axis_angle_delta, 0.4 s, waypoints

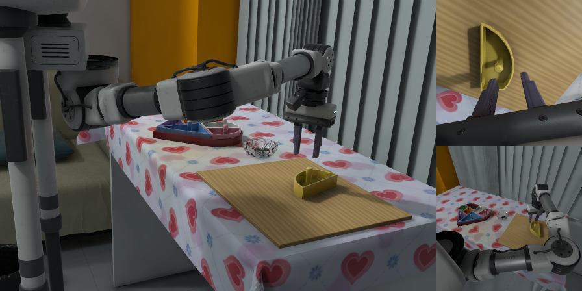R 748 -72 98, 0 1 -100, -77 64 0, 37. Base. Camera 284 -1081 456, 22 92 -31, 97 -22 4

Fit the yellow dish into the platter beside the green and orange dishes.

position: 0.5 -2.2 -1.1; rotation: -0.41 0.12 0.90 1.1
